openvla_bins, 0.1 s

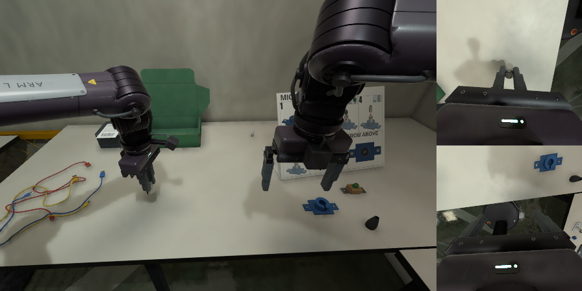R 155 76 390, 0 81 58, 100 0 0, 110. L -194 106 548, -1 81 58, -18 57 -80, 17. Base. Camera 1307, 0 -81 -58

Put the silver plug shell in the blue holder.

128 128 128 128 128 128 255 130 131 124 128 104 111 0 128 128 128
